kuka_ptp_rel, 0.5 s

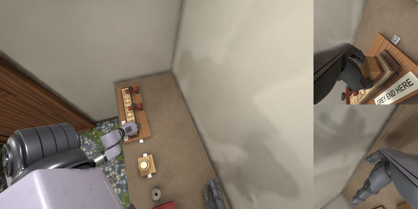R joints -33 2 139 30 -60 110, 357 -169 1001, 60 80 -8, 33 -34 -88, 96, tips 15 -12 123, 26 105 124, 5 106 125, -16 106 122, -40 102 103. L joints -49 5 118 -20 -23 -15, 226 339 844, 24 48 -85, -91 42 -1, 44, tips 12 -15 124, 23 -73 125, 5 -74 125, -12 -43 56, -28 -40 50. Torso joints 558. Base. Head 50 63. Camera 201 49 1651, 29 35 -89, 77 -64 0

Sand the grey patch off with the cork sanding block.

R: PTP_REL {A1 0.37, A2 -1.49, A3 -0.13, A4 -0.31, A5 -0.70, A6 -0.97}
L: PTP_REL {A1 -0.30, A2 4.21, A3 -1.15, A4 -2.07, A5 0.68, A6 6.12}
L: GRIP(28.9)
